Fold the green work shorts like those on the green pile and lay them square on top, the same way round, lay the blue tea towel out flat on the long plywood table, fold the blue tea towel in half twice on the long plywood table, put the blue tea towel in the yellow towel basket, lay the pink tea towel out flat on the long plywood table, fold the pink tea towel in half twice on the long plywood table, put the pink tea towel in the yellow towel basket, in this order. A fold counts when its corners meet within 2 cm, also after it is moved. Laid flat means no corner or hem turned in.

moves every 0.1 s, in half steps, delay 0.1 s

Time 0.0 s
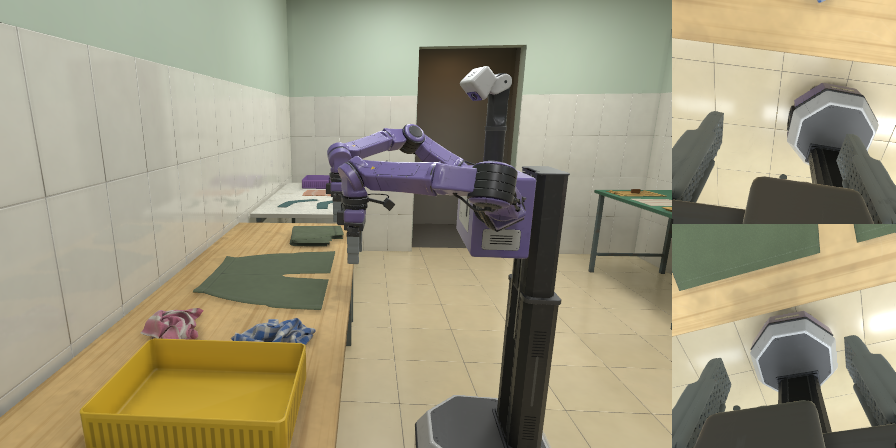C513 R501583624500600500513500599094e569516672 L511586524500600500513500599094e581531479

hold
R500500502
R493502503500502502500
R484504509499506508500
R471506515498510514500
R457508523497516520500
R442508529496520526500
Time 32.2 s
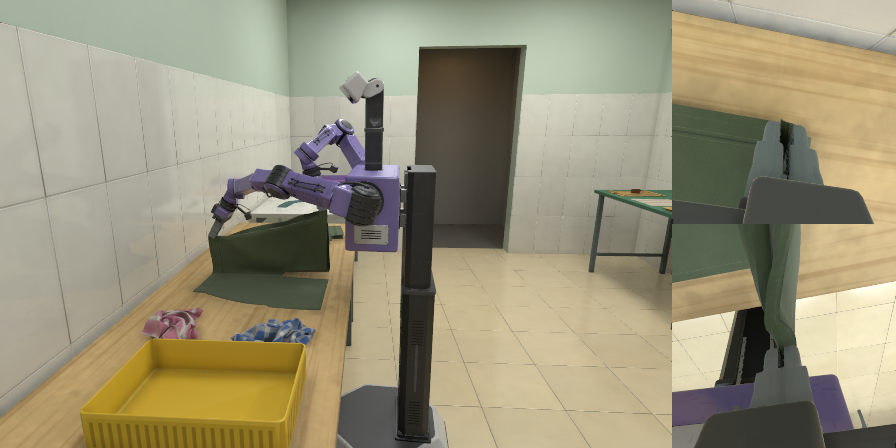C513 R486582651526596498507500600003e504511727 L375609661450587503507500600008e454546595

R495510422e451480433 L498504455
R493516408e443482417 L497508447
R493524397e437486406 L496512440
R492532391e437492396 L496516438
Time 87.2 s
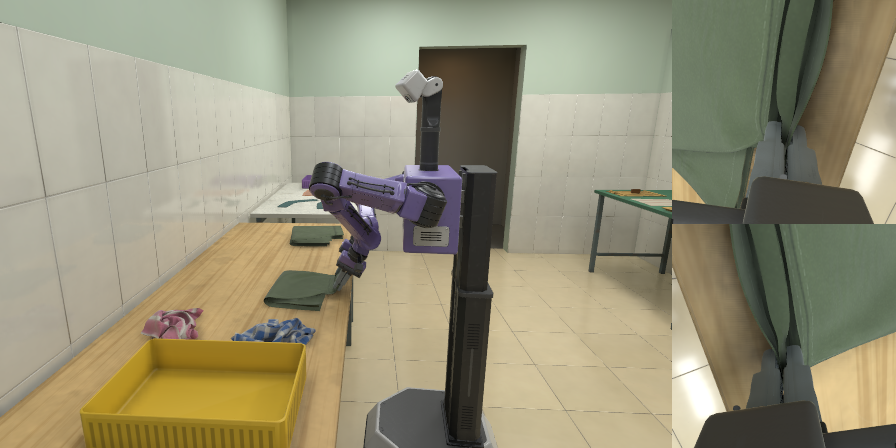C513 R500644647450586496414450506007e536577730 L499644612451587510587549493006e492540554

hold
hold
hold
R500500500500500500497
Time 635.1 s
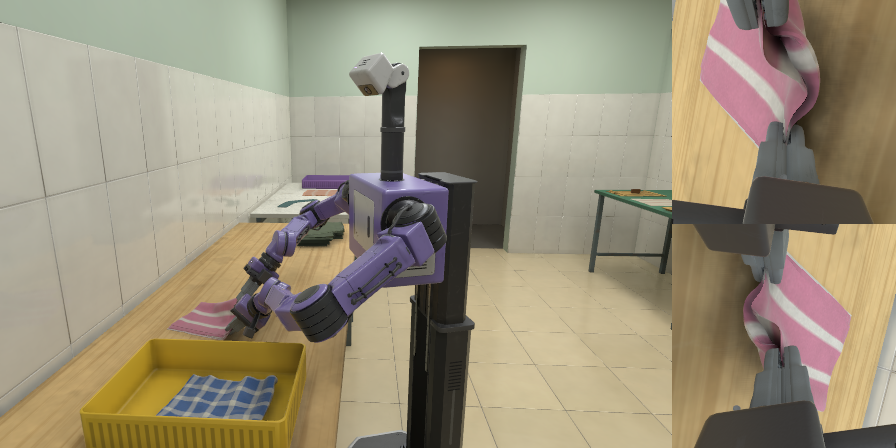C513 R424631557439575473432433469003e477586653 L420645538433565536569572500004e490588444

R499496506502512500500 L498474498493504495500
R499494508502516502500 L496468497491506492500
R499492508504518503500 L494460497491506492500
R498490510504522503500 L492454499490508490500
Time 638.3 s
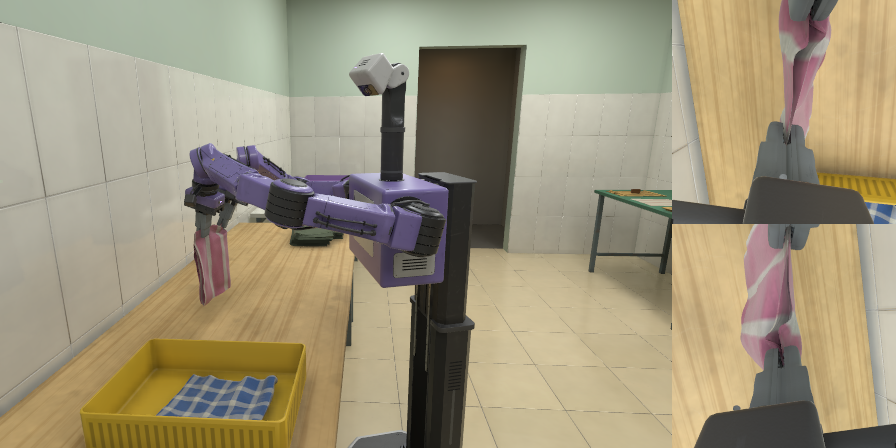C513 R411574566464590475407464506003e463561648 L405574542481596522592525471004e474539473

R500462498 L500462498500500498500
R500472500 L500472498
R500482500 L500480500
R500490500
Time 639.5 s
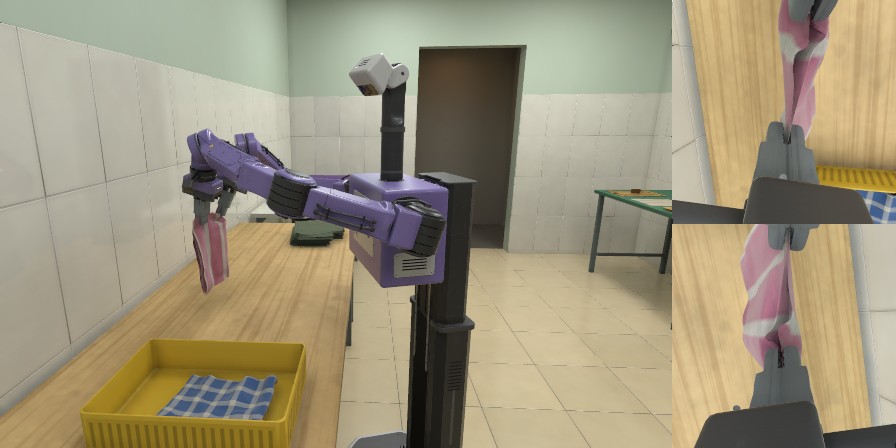C513 R411566566464590474407465506003e462557647 L404566542482596522593524471004e475535476

hold
hold
hold
B503500505
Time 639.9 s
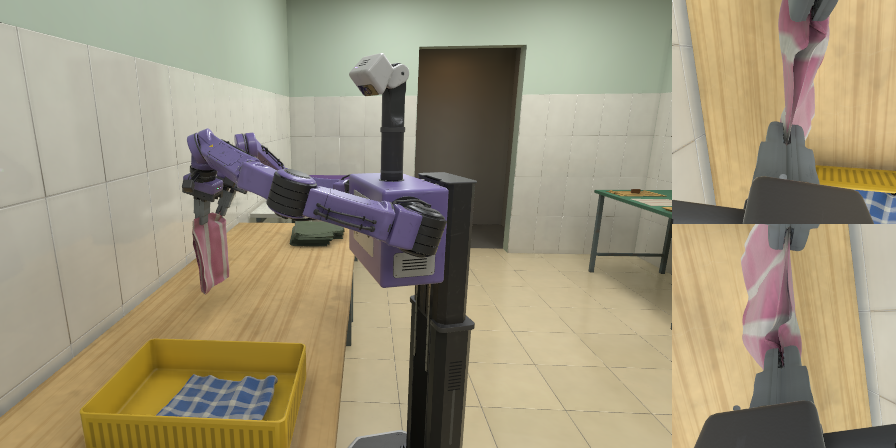C513 R411566566464590474407465506003e462557647 L404566542482596522593524471004e475535476

B511500518
R498500498 L499500496 B522501537
B532501553
R492506488502498498500 L490506486500500498500 B536502560
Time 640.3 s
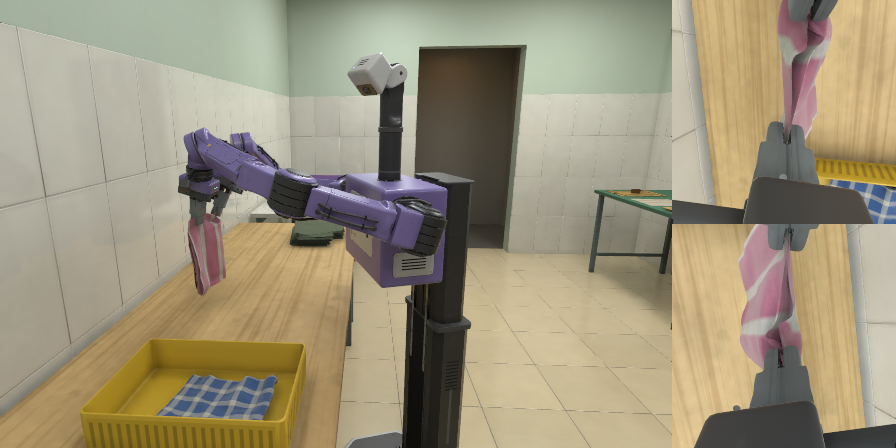C513 R405565555466589471407464500003e445557636 L400565531480596519594525477004e474534467

B536502559
B530502551
R508494503 B521501533
R507494507 L509494508 B509500514
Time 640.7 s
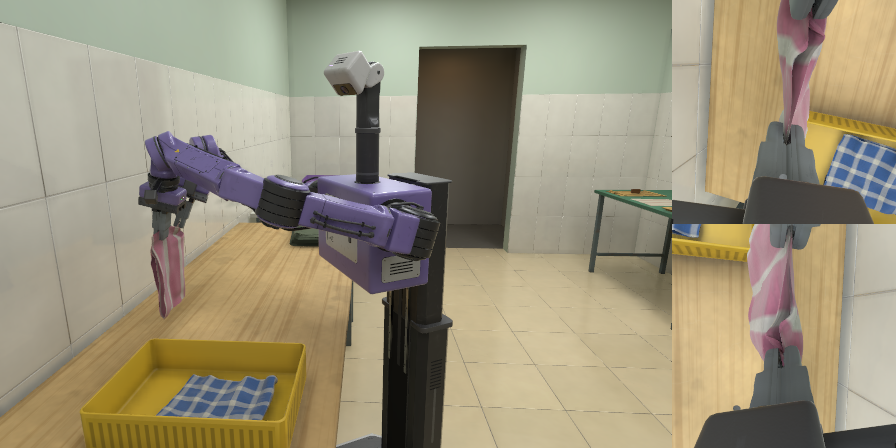C513 R390566526472590467408465483003e420557616 L389567501478596517597523493004e474535454

L506494511
R504496511
hold
hold
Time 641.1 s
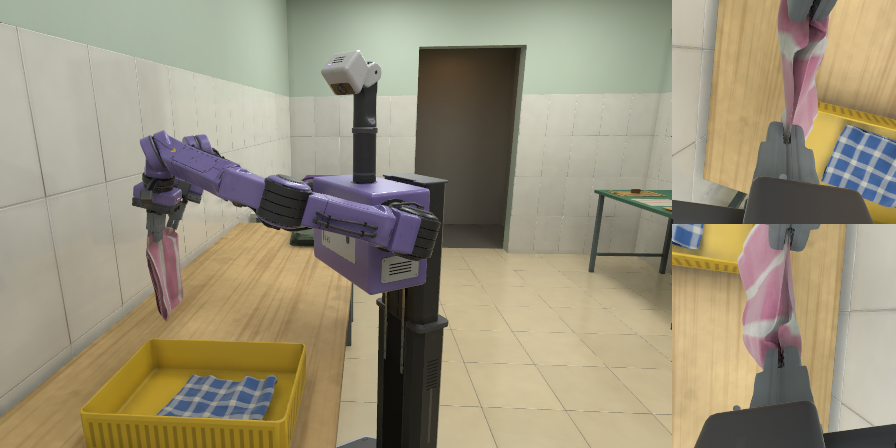C513 R390566525472590466408465483003e419557616 L389566501477596516597524494004e474534454

hold
hold
hold
hold
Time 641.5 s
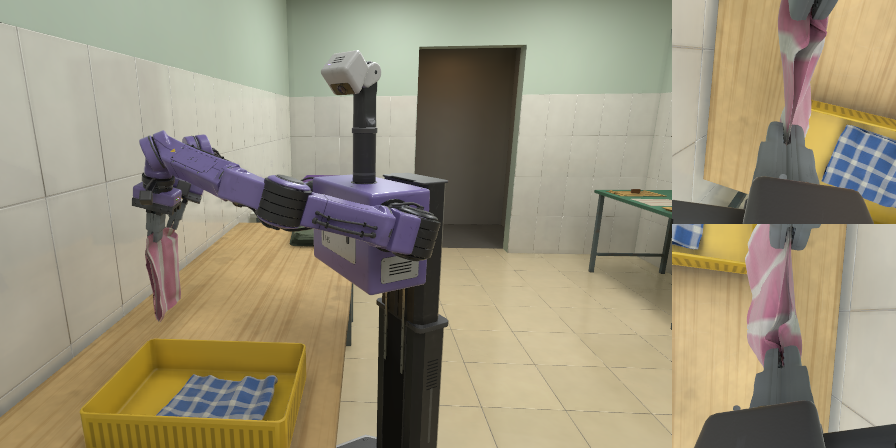C513 R390566525472590467408465483003e419557616 L389566500478596516597524494004e474534454

hold
hold
hold
hold
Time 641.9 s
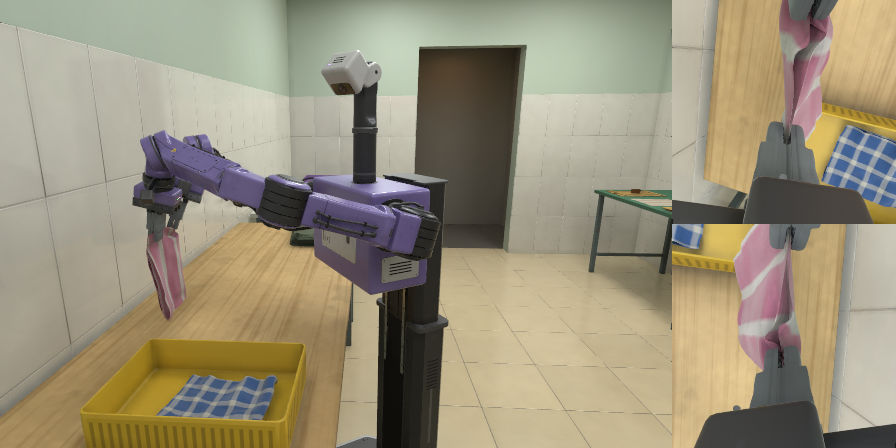C513 R390566525472590466408465483003e419557616 L389566500477596516597524494004e474534454

hold
hold
hold
hold
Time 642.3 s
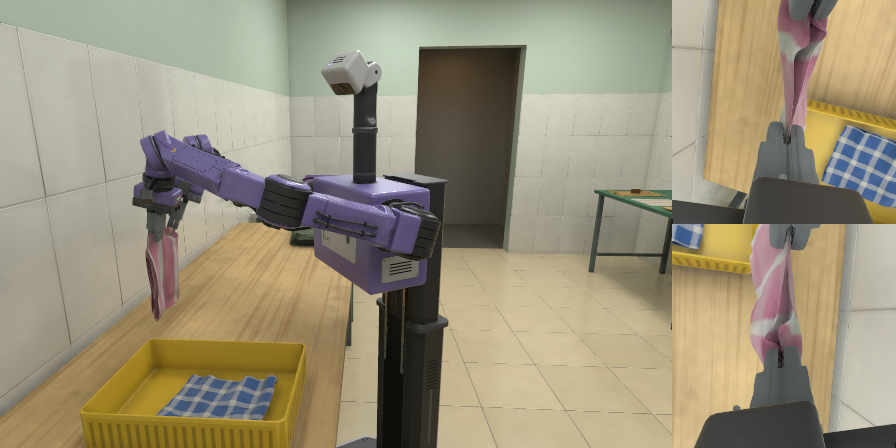C513 R390566525472590466408465483003e419557616 L389566500477596516597524494004e474534454

hold
hold
hold
hold
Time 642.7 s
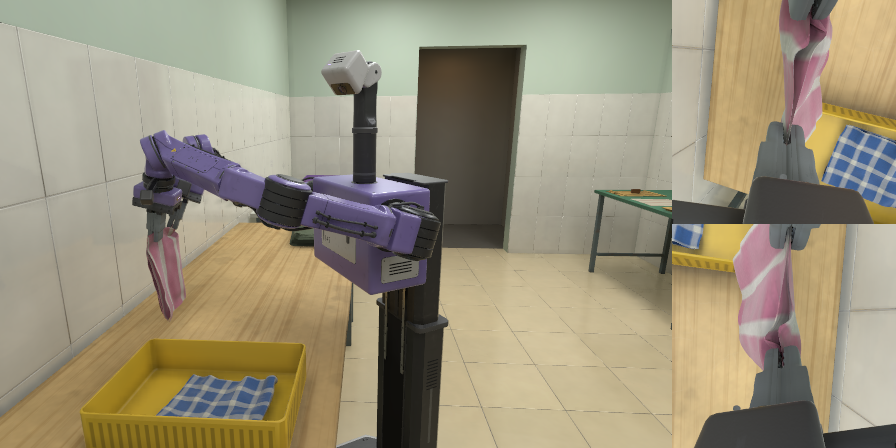C513 R390566525472590467408465483003e419557616 L389566500477596516597524494004e474534454

hold
hold
hold
hold
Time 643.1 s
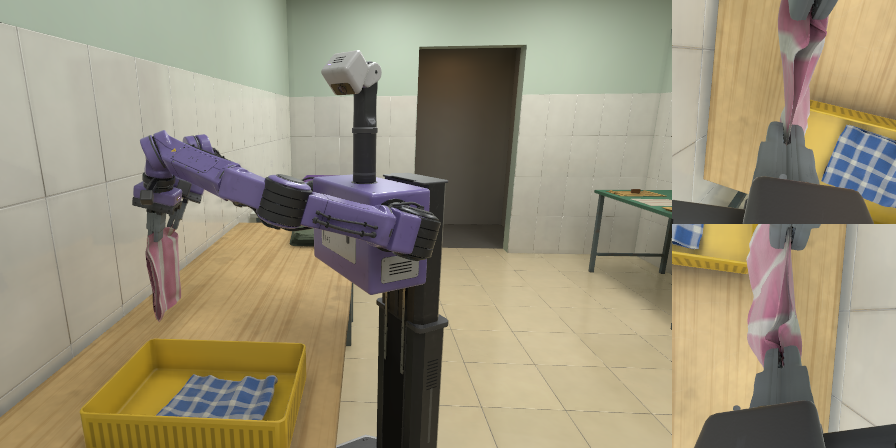C513 R390566525472590467408465483003e419557616 L389566500477596516597524494004e474534454

hold
hold
hold
hold
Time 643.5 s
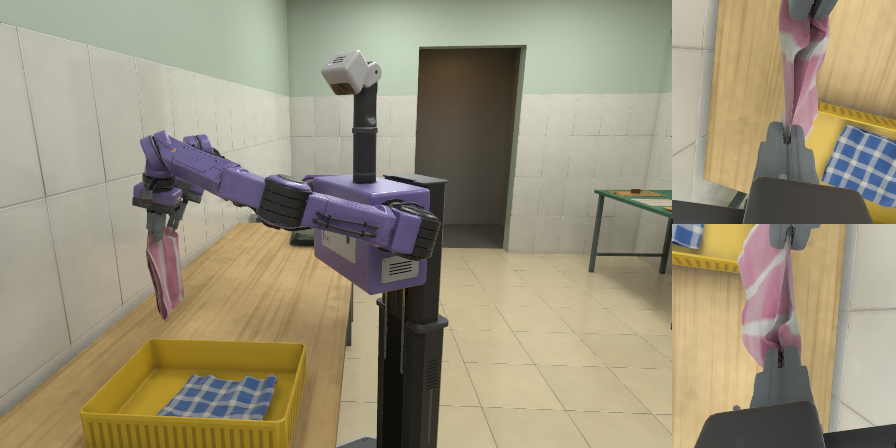C513 R390566525472590466408465483003e419557616 L389566500477596516597524494004e474534454

hold
hold
hold
hold
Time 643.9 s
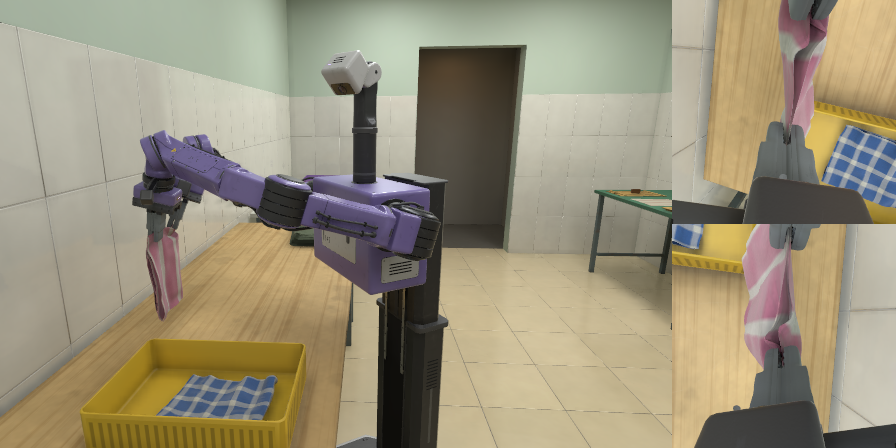C513 R390566525472590466408465483003e419557616 L389566500477596516597524494004e474534454

hold
hold
R501500496 L501500496
R501500494 L501500494
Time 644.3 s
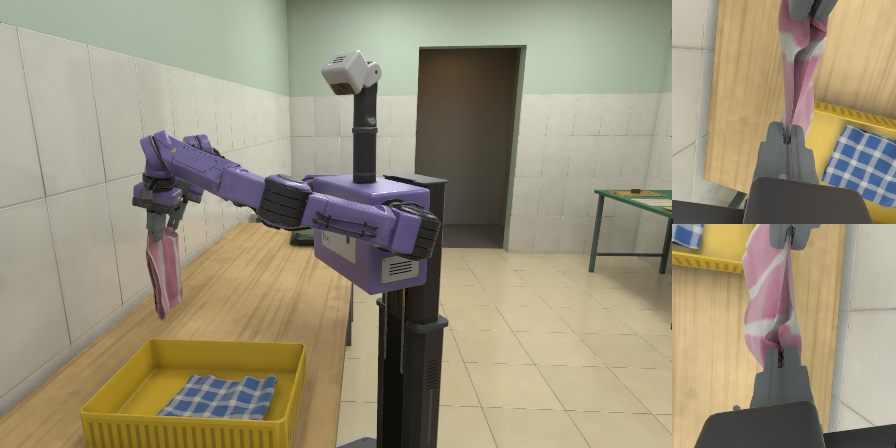C513 R390566525472590467408465483003e419557616 L389566500477596516597524494004e474534454

R502500486 L502500486
R504500478 L504500478
R503500468 L505498468
R503498460 L507498461
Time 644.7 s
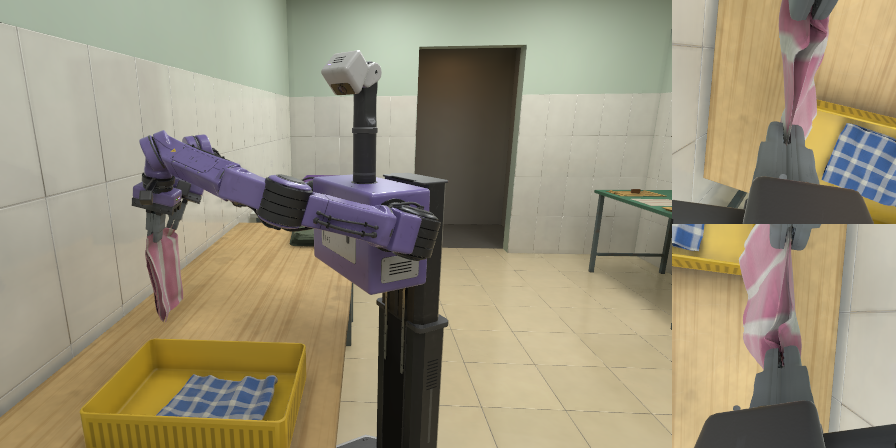C513 R390566523472590467408465482003e418556613 L390566498477596516597524494004e474534451

R504498452 L506498450500498500500
R506500444500498502500 L507498444
R507500438e483500446 L508498439
R507500434e483500442 L509500435500498502500
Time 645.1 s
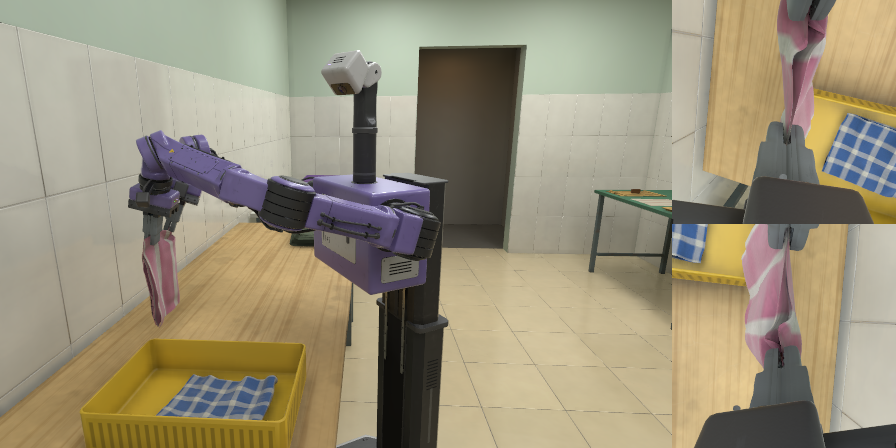C513 R391566516472590467408465482003e416555606 L390566491477596516597524494004e477534446

R506500432e484498436 L509500435
R506498432e486498437 L508500432
R505498434 L505498434500498500500
R505500436500498502500 L505498434500498500500e518510467
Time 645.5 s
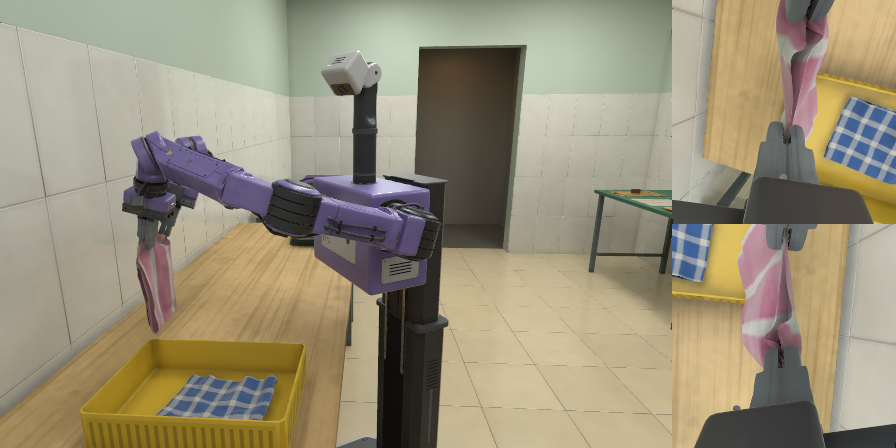C513 R392566505472590466408464482003e413555597 L392566481476596516597525495004e480535439

R503500438 L505500438e515514470
R503502438 L505500438500498502500
R503502436 L503502436
R503502434 L501502433
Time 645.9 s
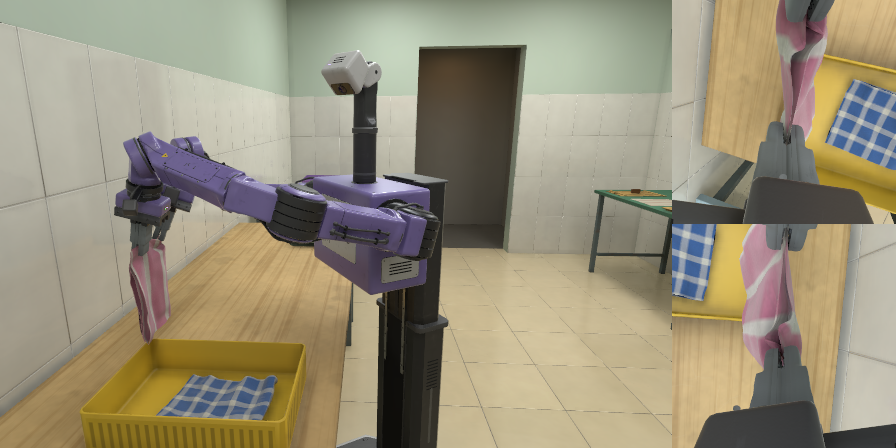C513 R392566495471590466409464481003e413554588 L392566471475596515597526496004e482537435

R503504434500500502500e501500435 L502504431
R501506433 L501506433
R501510435 L501510435500498502500
R500512439 L500512439e512516480
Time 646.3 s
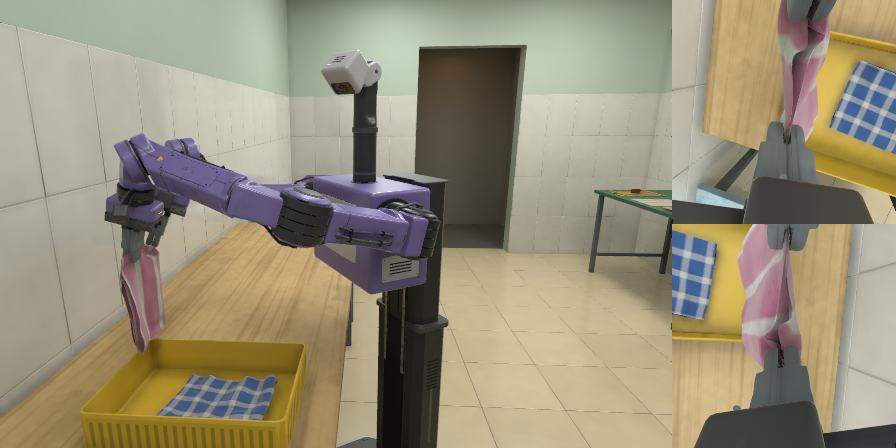C513 R392566486471590466409463481003e413554580 L392566462475596515597526496004e484537432

R501512447500500502500 L501512447
R501512458 L501512458
R501514470 L499514469500500502500
R499518482500500502500 L499518482
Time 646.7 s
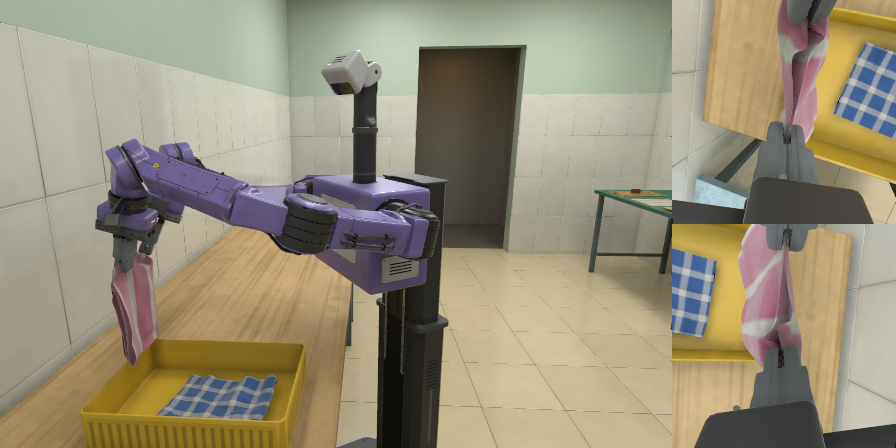C513 R392568477471589466409463481003e414554572 L392568453474595515596527497004e486540429

R498522489502502502500 L500522490
R499528494 L499526494500500502500
R499534496502502502500e498518498 L499534494
R501540496502500502500 L499540496502500502500
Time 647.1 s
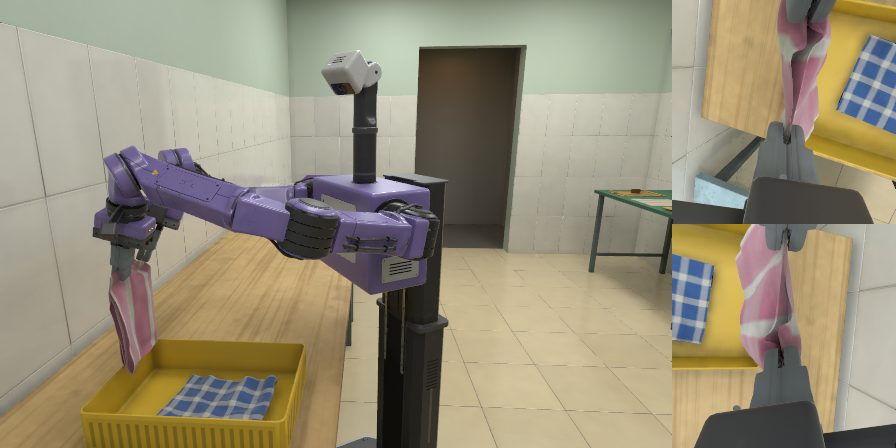C513 R392571475469589467409462482003e414555570 L392571450473595515596528496004e486541427

R499546496502500502500 L499546496502500502500
R498550498504500503500e500526498 L498550498
R498554498e502532502 L498554498500500502500
R498554500 L498554498500498502500e504530489
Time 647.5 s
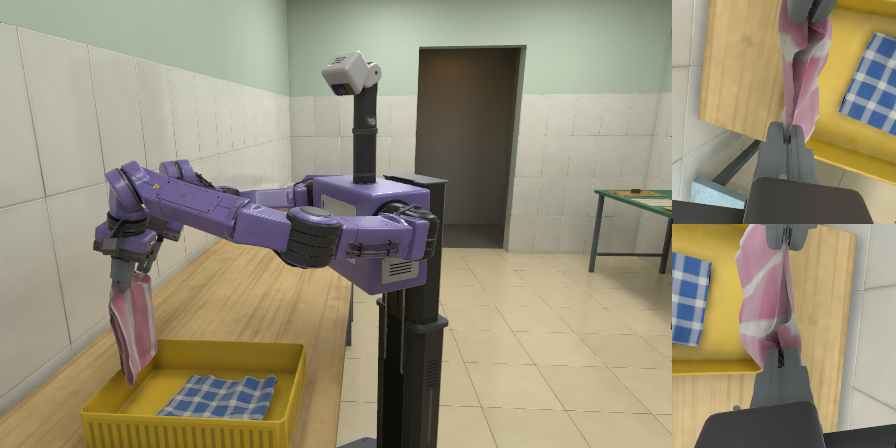C513 R392578474468589468410461482003e414558570 L392578450472595516596529497004e487545425

R498550500502500502500 L498550500
R498548500 L500546500
R500540500 L500538500500500502500
R500532500502502500500 L500532500
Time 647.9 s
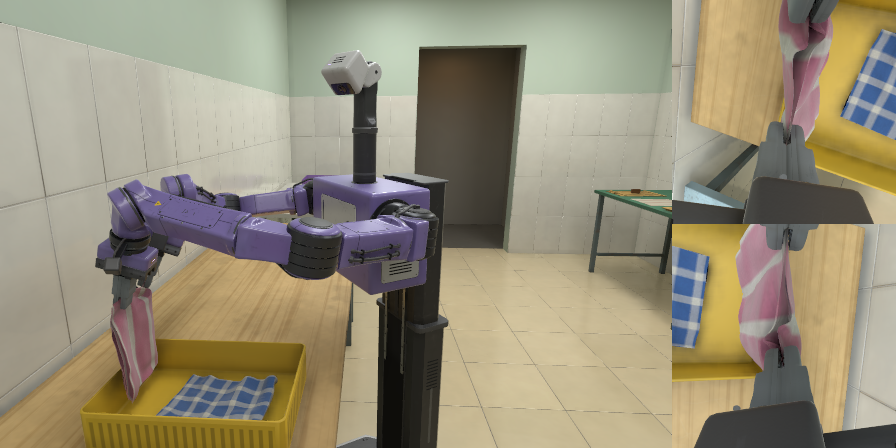C513 R391587474467589469410460481003e414564571 L391587449471595515595530497004e488550423

R500524502 L500522500
R500516502 L500516500
hold
R500504500
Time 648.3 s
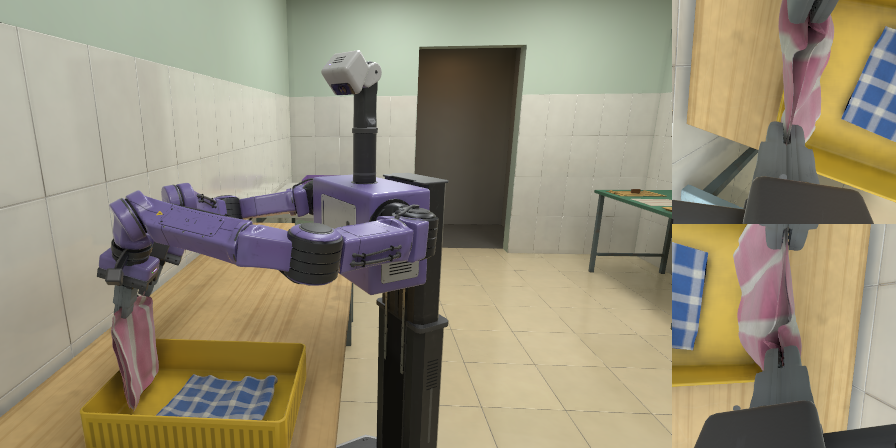C513 R391591474467589470410460482003e414565571 L391591449471594515595530497004e489551423

hold
hold
hold
hold
hold
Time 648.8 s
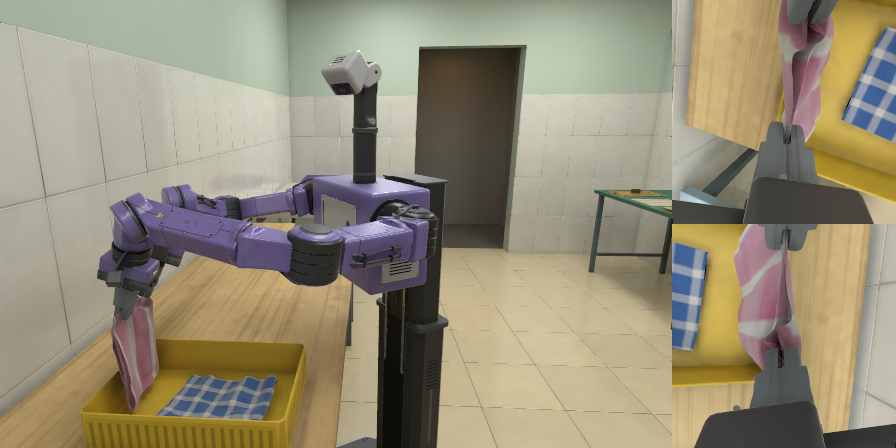C513 R391591474467589470410460482003e414565571 L391591449471594515595530497004e489551423

hold
hold
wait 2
R502502500 L502500500
R502504500 L502502500
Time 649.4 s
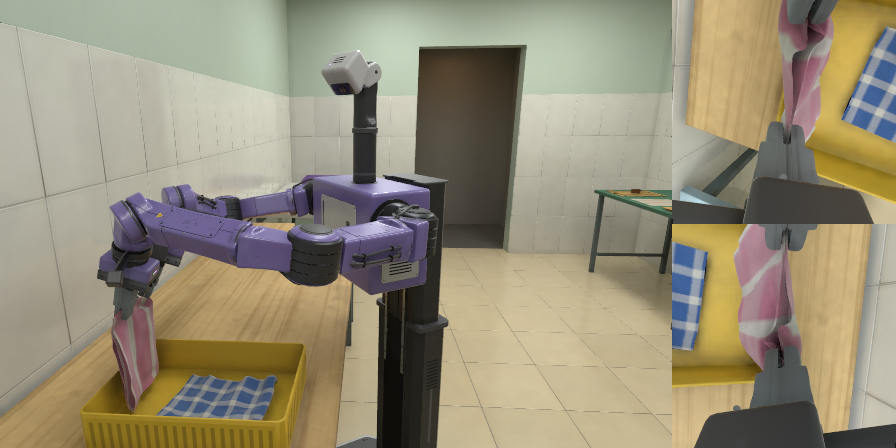C513 R391591474467589470410460482003e414565571 L391591449471594515595530497004e489551423

R504508501500500502500 L504506499502500502500
R508510501 L508510499
R512514500501500504500 L513514498501498504500
R516518499 L516516499
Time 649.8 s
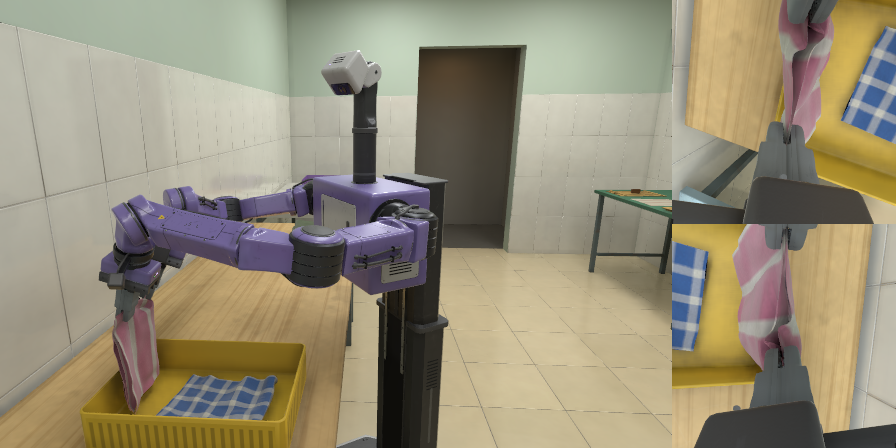C513 R392592474466589470410460482003e414565571 L392592449470594516595531497004e489552422

R521520497501500504500 L521518497501498504500
R525520498501500504500e502514498 L523520498
R527520498 L527520497501500504500
R529520499501500504500 L529520497501500504500
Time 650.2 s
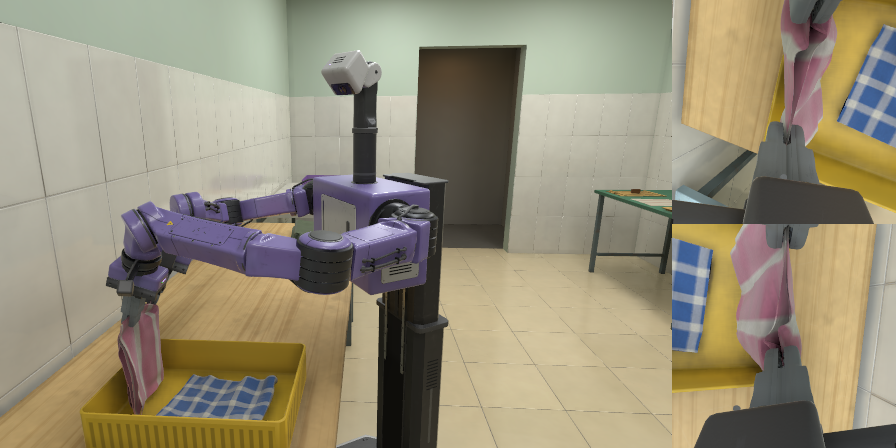C513 R395595474464588470411458482003e414566572 L395595449468593516594533498004e493553419

R531518499 L533518496
R535516498503500505500 L535516496499498504500e535516474
R537516498503500505500 L537514496
R541516499505500505500 L539514497499500504500
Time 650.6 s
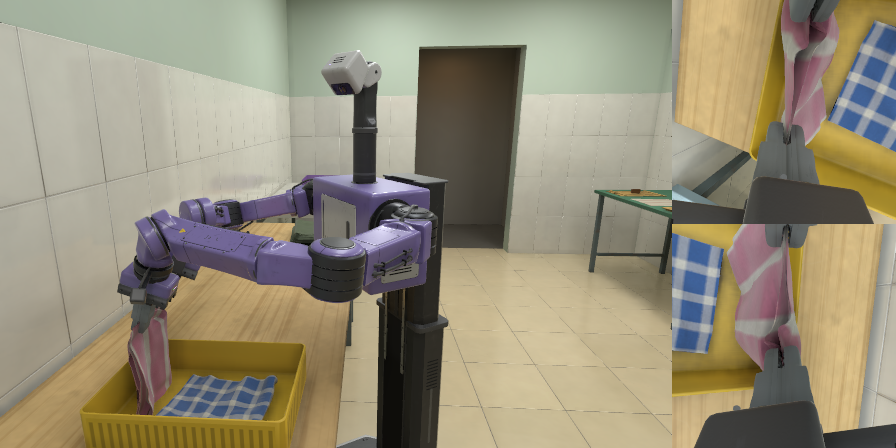C513 R400598473462588471412456481003e415568571 L400598449465592516594535498004e498555415

R541516499e504508489 L541516497501500504500
R543516497504500503500e504510487 L543516497
R543520497504498503500e504510489 L543518499502500502500
R543520497503498505500 L543520499502500502500
